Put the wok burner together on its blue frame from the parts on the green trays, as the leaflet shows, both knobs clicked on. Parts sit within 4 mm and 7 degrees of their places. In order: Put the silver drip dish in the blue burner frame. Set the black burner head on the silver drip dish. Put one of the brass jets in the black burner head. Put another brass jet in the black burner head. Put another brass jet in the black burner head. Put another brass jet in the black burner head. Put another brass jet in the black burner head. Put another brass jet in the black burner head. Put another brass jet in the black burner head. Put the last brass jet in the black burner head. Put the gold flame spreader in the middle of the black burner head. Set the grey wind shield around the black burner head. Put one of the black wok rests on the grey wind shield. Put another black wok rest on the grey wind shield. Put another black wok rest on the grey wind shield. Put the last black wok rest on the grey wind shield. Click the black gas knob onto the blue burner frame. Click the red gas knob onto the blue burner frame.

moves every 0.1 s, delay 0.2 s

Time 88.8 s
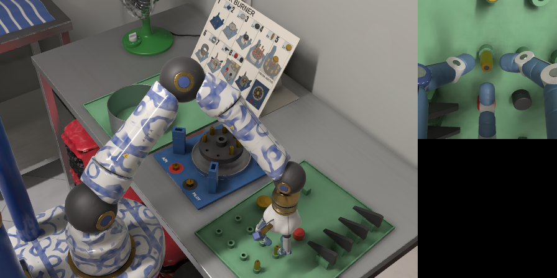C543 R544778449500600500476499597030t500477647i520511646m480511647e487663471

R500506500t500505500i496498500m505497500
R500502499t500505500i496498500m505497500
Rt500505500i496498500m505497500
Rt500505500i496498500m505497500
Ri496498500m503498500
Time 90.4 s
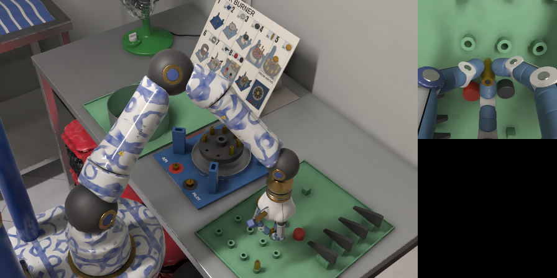C543 R539770459500600501475500597010t500488646i511507646m489507647e475657475

R478488544t500513493i485491491m517489489e472494511
R478488544t500511494i487492492m515490490e472495509
R478487544e473496508
R478487545m515490491e475497508
R478487545t500512494e477498508
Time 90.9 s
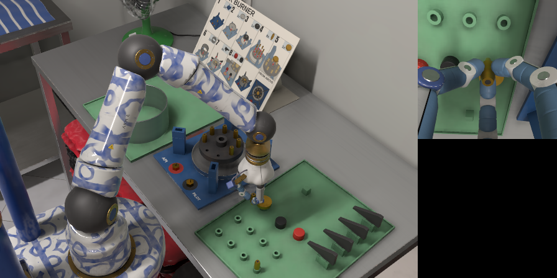C543 R528763483500600500475500597010t500488646i512507646m489507647e459654481

R478488545e478500508
R478489545t500513493i485492491m517489489e480502508
R478493545t500512494i487493492m515490491e482505510
R478496544i486492492m515489490
R480502540i487492492m515490491
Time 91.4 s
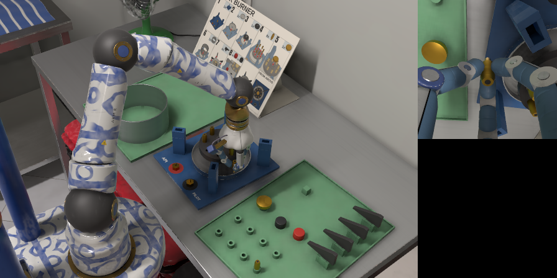C543 R517757505500600500475500597010t500488646i512506646m489507647e449654485

R483506534
R489511522
R495511510
R499507502
R500502500
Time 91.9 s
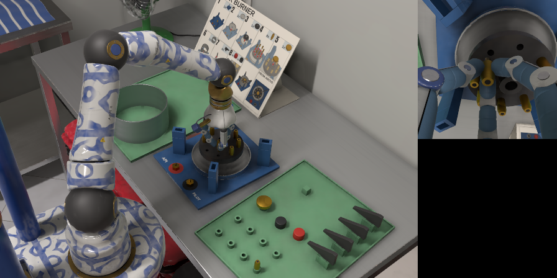C543 R508759524500600500475500597010t500488646i512506646m489507647e444659491

hold
hold
R500504499
R500508498
R500510499e500506505
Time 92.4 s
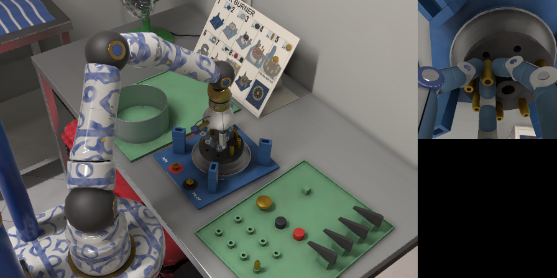C543 R507761525500600501475499597010t500488646i512506646m489507647e444659492

R500509500
R500508500
R500507499
R500505500
hold
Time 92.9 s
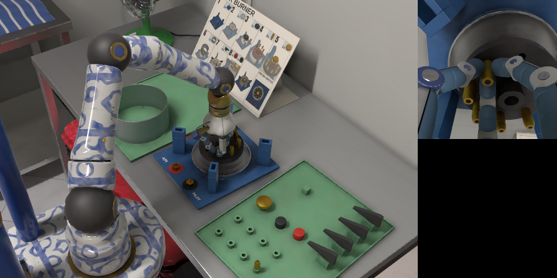C543 R508766525500600501475499597010t500488646i512506646m489507647e445661494

hold
hold
Rt500506498i493496497m507494496
Rt500499500i499500500m501500500
R500499500i501500500m499501500
Rt500499500i501501500m499501500
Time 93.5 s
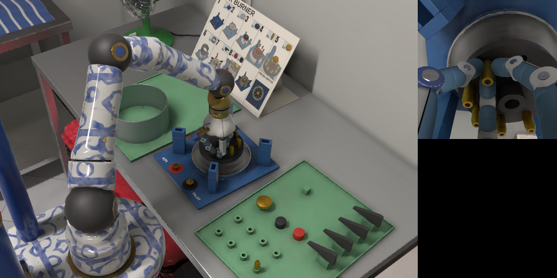C543 R508767525500600501475499597011t500487647i512507646m489507647e445662494

Rt500499499i502501499m498501499
Rt500498499i502501499m498501499
Rt500494500i505503500m495503500
Rt500495500i504502500m496502500
Ri502502501
